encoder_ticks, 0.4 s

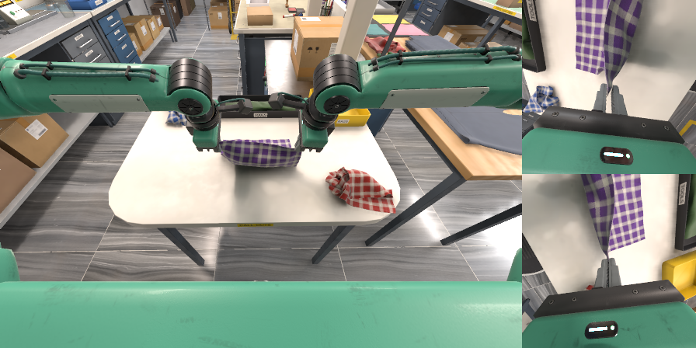R joints 108 39 -99 125 86 -77 -3, 505 -104 127, 29 10 -95, 96 -3 29, 2. L joints 104 39 -97 123 82 -84 -5, 517 120 117, 30 -1 -95, -95 0 -30, 10. Torso joints 525. Base. Head 0 52. Camera 130 0 489, 61 0 -79, 0 -100 0
3273,2497,921,3465,3022,1174,2016,2,3227,2491,949,3447,2983,1096,1986,10,525,0,0,2048,2048,2640

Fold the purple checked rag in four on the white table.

3253,2497,902,3556,2952,1169,2113,0,3202,2499,933,3532,2930,1096,2069,6,525,0,0,2048,2047,2640
